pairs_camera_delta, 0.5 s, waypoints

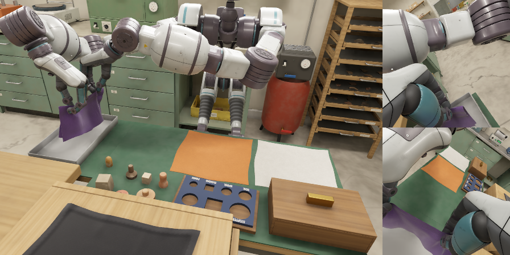R -373 -66 848, -20 81 55, 96 28 -8, 0, tips 22 54 151, 26 72 154, 6 62 150. L -341 -143 977, -18 82 54, 96 27 -10, 0, tips 22 -54 152, 25 -72 154, 5 -64 152. Camera 576, 3 -85 -53

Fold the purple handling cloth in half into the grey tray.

R: position x=-61 y=-2 z=+4 rotation rx=+1.3 ry=-2.4 rz=+4.0 thumb thumb_x=+4 thumb_y=+29 thumb_z=-14 index index_x=+4 index_y=-23 index_z=-10 middle middle_x=+1 middle_y=-3 middle_z=-1 | L: position x=-60 y=-2 z=+5 rotation rx=+0.7 ry=-2.6 rz=+4.0 thumb thumb_x=+5 thumb_y=-32 thumb_z=-16 index index_x=+4 index_y=+25 index_z=-10 middle middle_x=+1 middle_y=+5 middle_z=-2
